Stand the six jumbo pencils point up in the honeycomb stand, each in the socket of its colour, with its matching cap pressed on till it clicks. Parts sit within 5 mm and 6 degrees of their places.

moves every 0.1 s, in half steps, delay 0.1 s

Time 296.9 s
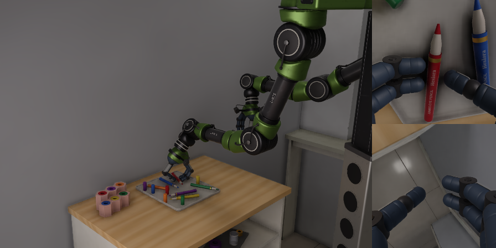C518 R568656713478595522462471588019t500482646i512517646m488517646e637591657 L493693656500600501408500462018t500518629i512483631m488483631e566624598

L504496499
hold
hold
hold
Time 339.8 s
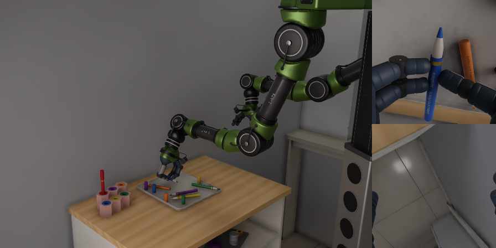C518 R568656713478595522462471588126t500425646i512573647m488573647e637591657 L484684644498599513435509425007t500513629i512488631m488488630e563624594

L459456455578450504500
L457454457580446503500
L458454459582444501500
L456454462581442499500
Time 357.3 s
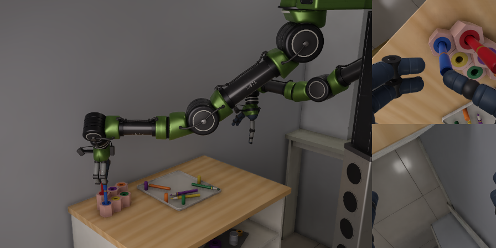C518 R568656713478595522462471588126t500425646i512573647m488573647e638591657 L429659585500600500505500600018t500517628i512483630m488483631e514595570

L506528499
L504530497t500504503
L506530497
Lt500507506
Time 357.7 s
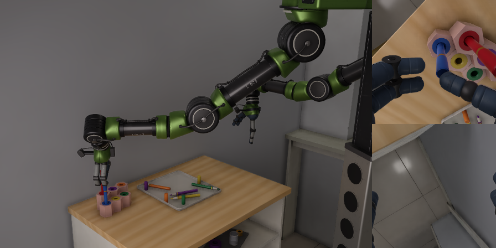C518 R569656713477595522462470588126t500425646i512573647m488573647e637590657 L429661585500600501506499600014t500514625i512483630m488483631e513593570

L505528495t500508508
Lt500510509
Lt500511510
L507526497t500512511
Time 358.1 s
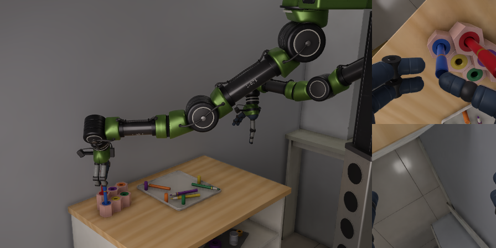C518 R569656713477595522462470588126t500425646i512573647m488573647e637590657 L429661585499600501506499600014t500514624i512483630m488483631e513592570

Lt500513511
Lt500514511
L508528499t500515511
L506516499498500498500t500515511
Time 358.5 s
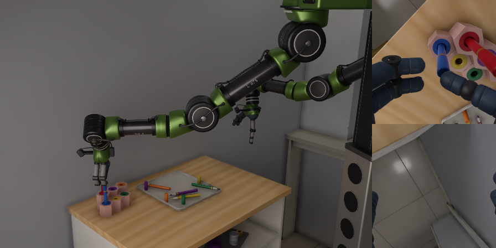C518 R569656713477595522462470588126t500425646i512573647m488573647e637590658 L429660585499600501506499600015t500515627i512483630m488483631e513592570

L504502499500500500500t500516510
L504494499t500514509
L508490499t500511506
L522486508497496505500t500507504
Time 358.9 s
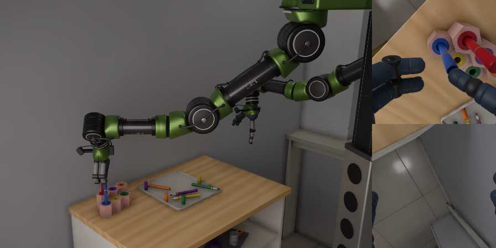C518 R568656713478595522462471588126t500425646i512573647m488573647e637590658 L428658585499600502506498600025t500525634i512483630m488483631e513594570

L541484521496492511500t500503501
L571488531497488515500t500495497
L595498537499486516500t500490494
L618514543500486510500t500491494
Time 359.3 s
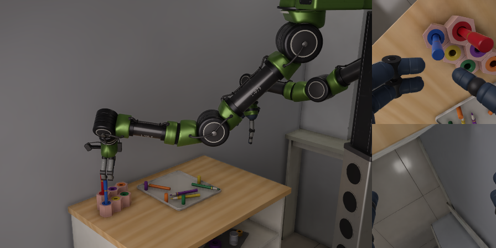C518 R568656713478595522462471588126t500425646i512573647m488573647e637591657 L435657588493600500501500600027t500527635i512483630m488483631e523604571

L631526544501488506500t500494495
R502498498 L637534545502490500500
L640536543503492495500
L642536538503496493500
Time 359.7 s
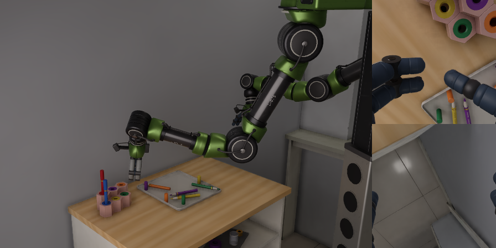C518 R568656713478595522462471588126t500425646i512573647m488573647e637591657 L458661596490599500493499600019t500519629i512483630m488483631e547620575

L643534536500500492500
L644536532500502492500
L642538528500504490500
L630542520500506488500
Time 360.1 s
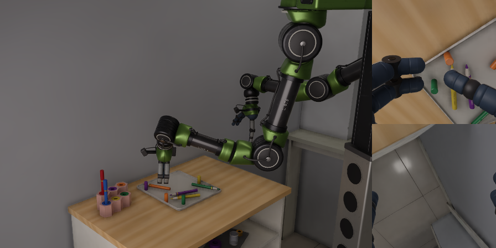C518 R568656713478595522462471588126t500425646i512573647m488573647e637591657 L482668603494600500493499600019t500519629i512483630m488483631e569628575

L609544516500506488500
L573540509
L537534503
L514520499
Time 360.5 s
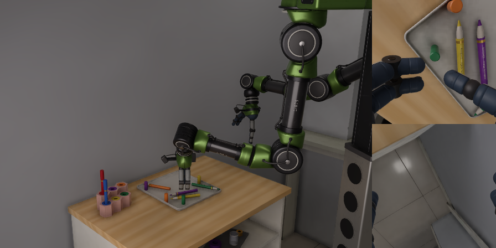C518 R568656713478595522462471588126t500425646i512573647m488573647e637590657 L500675606499600500496500600019t500519629i512483630m488483631e585629574

hold
hold
hold
L502512500500502500500
L502526500
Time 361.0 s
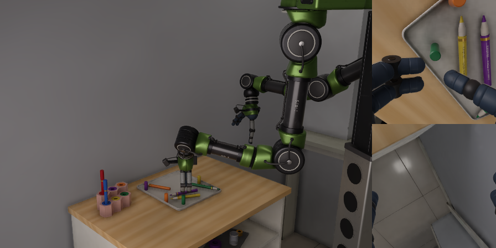C518 R568656713478595522462471588126t500425646i512573647m488573647e637590657 L500677606500600500496500600019t500519629i512483630m488483631e586630573

L502538500
L502540500
L502536500
L502528500
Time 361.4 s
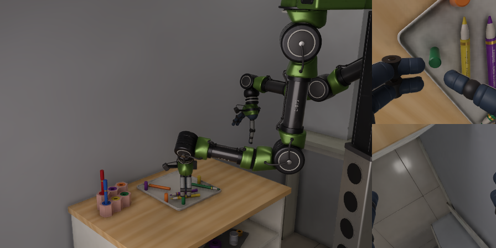C518 R568656713478595522462471588126t500425646i512573647m488573647e637591657 L500683606500600500497500600019t500519629i512483630m488483631e586630573

L502520500
L502514498
hold
hold
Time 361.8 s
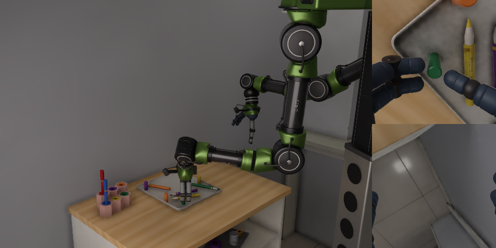C518 R568656713478595522462471588126t500425646i512573647m488573647e637591657 L500687606500600500497500600019t500519629i512483630m488483631e586630573

L502498500
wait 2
Lt500495500i500505500m500505500
hold
Li500505500m500505500
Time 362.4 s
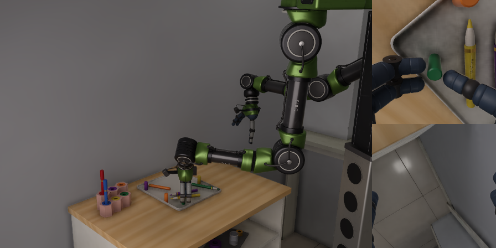C518 R568656713478595522462471588126t500425646i512573647m488573647e637590657 L500688606500600500497500600015t500517629i512485630m488484631e586630573

Lt500495500i500505500m500505500
Lt500498500i500502500m500505500
Lt500501500i500499500m500505500
Lm500505500
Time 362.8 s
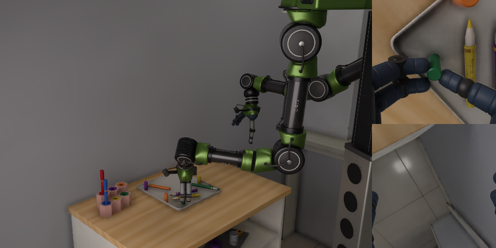C518 R568656713478595522462471588126t500425646i512573647m488573647e637590657 L500688606500600500497500600007t500513630i512487631m488490631e586630573

Lt500499499i500501499m500500499
Lt500496499i500503499m500501499
hold
Lt500497499i500503499
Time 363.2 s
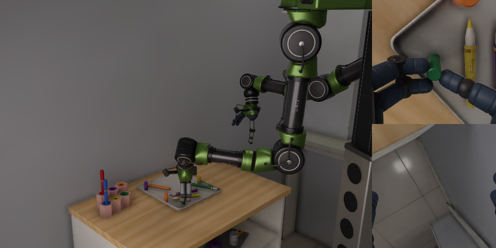C518 R568656713478595522462471588126t500425646i512573647m488573647e637590657 L500688606500600500497500600006t500513629i512487631m488493630e586630573

hold
Li500504499
hold
hold
hold
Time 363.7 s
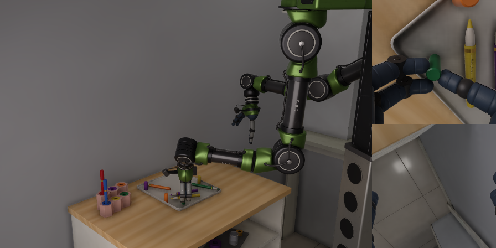C518 R568656713478595522462471588126t500425646i512573647m488573647e637590657 L500688606500600500497500600005t500512629i512487631m488493630e586630573

hold
L502500498
hold
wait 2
L502484500
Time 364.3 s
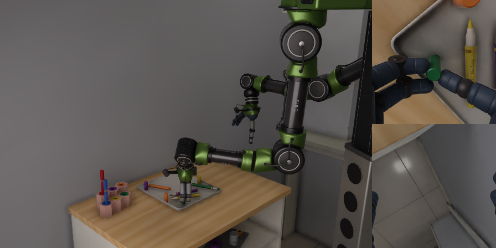C518 R568656713478595522462471588126t500425646i512573647m488573647e637590657 L500688606500600500497500600005t500512629i512487631m488493630e586630573

L502468502
L505444513500504500500
L508434533500508500500
L514448575500512498500
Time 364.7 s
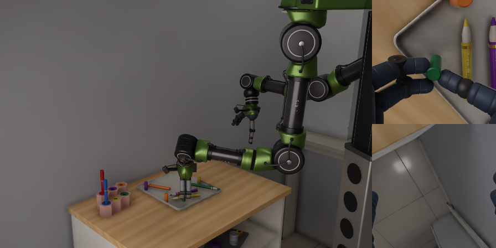C518 R568656713478595522462471588126t500425646i512573647m488573647e637590657 L500683607500600500497500600005t500512629i512487631m488493630e586630573

L520474614500512498500
L525496640500504500500
L527510640500492500500
L522532604502488502500
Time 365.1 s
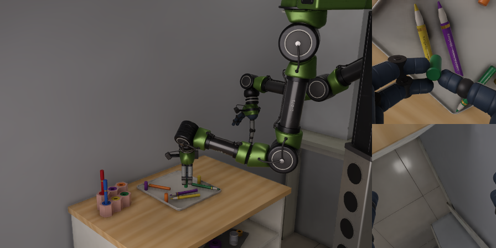C518 R568656713478595522462471588126t500425646i512573647m488573647e637590657 L503677624501600499503501600005t500512629i512487631m488493630e582629575

L516552562502490502500
L509554525502494502500
L503542506
L502522500502498500500
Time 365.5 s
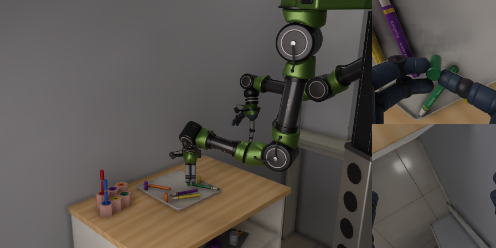C518 R568656713478595522462471588126t500425646i512573647m488573647e637591657 L506685638500600499497501600005t500512629i512487631m488493630e581629577

Lt500499500i500504498
hold
hold
L502498498i500503498
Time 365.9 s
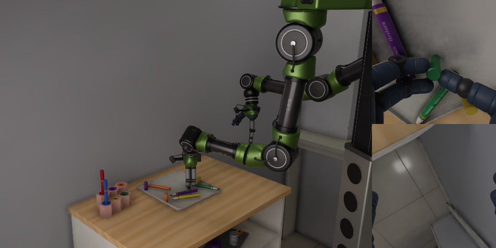C518 R568656713478595522462471588126t500425646i512573647m488573647e637591657 L506688638500600500497500600005t500513630i512488631m488493630e581629577

Lt500499500i500501500
Lt500501500i500499500m500499500
Lt500502500i500498500m500497500
Lt500504500i500496500m500496500
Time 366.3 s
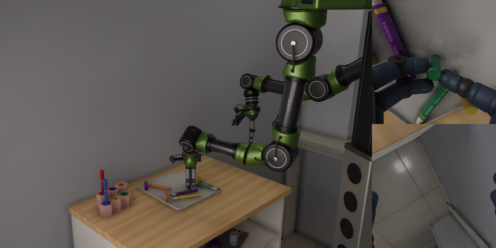C518 R568656713478595522462471588126t500425646i512573647m488573647e637591657 L506688638500600500497500600006t500513630i512487631m488493630e581629577

Lt500505500i500495500m500495500
Lm500492501
Li500498499
hold
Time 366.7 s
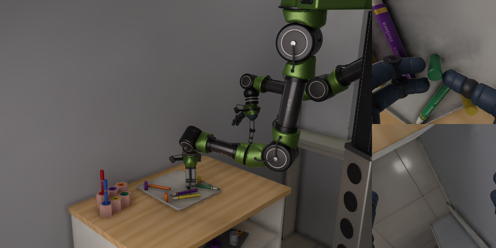C518 R568656713478595522462471588126t500425646i512573647m488573647e637591657 L505688638500600500497500600017t500518630i512482631m488486630e581629577

hold
hold
hold
L502488500
L502474498
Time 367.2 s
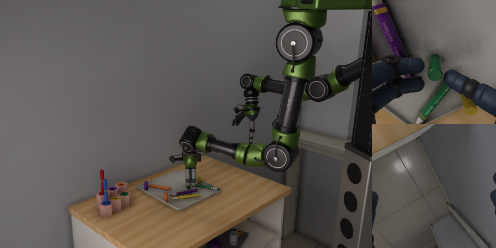C518 R568656713478595522462471588126t500425646i512573647m488573647e637591657 L505688638500600500497500600019t500519630i512482630m488483631e581629577

L500454492500498502500
L496444478500494502500
L484448446500484502500
L471460412500472502500
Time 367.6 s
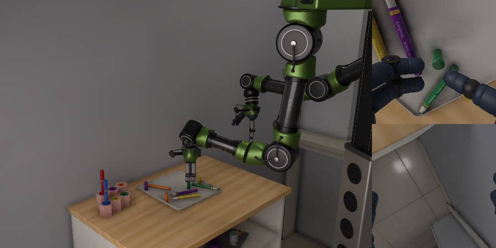C518 R568656713478595522462471588126t500425646i512573647m488573647e637591657 L505680636500600500494500600019t500519630i512482630m488483631e582629576

L465472393500466500500
L466482398500466498500
L478500429498476498500
L489516463
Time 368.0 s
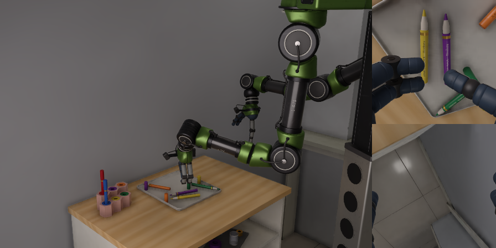C518 R568656713478595522462471588126t500425646i512573647m488573647e637591657 L499676619500600501475499597019t500519630i512482630m488483631e585629574

L498516488498496500500
L502508498
hold
hold
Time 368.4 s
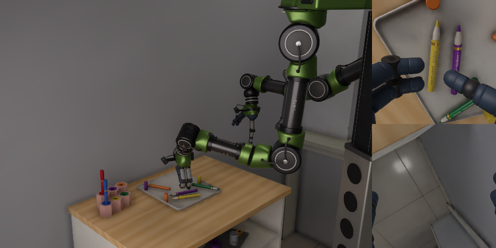C518 R568656713478595522462471588126t500425646i512573647m488573647e637590657 L498678616500600500472500596019t500519630i512482630m488483631e585629574

hold
L502512500
L502528500
L502544500
L502552500
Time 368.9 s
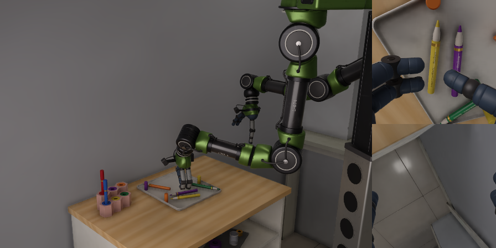C518 R568656713478595522462471588126t500425646i512573647m488573647e637591657 L498680616500600500472500596019t500519630i512482630m488483631e585629574

L504548497
L502538498
L502524498
L502512500
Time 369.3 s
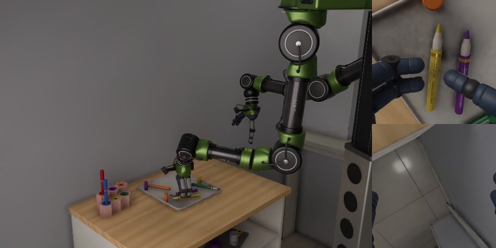C518 R568656713478595522462471588126t500425646i512573647m488573647e637591657 L498689616500600500472500596019t500519630i512482630m488483631e585630574

L502504500
L502500500
L504500497
L505498493
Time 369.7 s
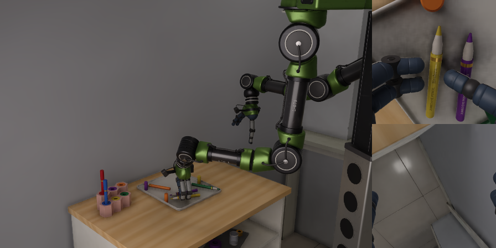C518 R568656713478595522462471588126t500425646i512573647m488573647e637591657 L498691616500600500472500596019t500519630i512482630m488483631e585629574

L504498491
L504498491
L503500493
L503502495
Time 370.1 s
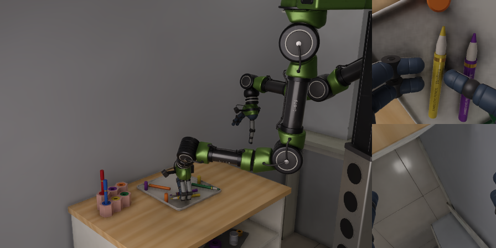C518 R568656713478595522462471588126t500425646i512573647m488573647e637591657 L498691615500600500472500596019t500519630i512482630m488483631e586630574

L502504498
L502506500
L502508500
L502508500
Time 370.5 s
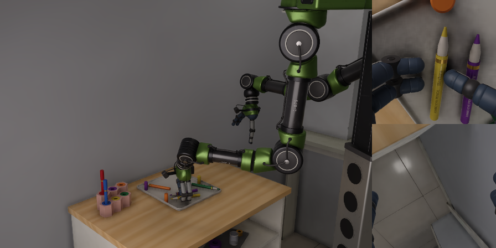C518 R568656713478595522462471588126t500425646i512573647m488573647e637591657 L498692615500600500472500596019t500519630i512482630m488483631e586630574

hold
L504502497
hold
hold
Lt500495500i500505500m500506499
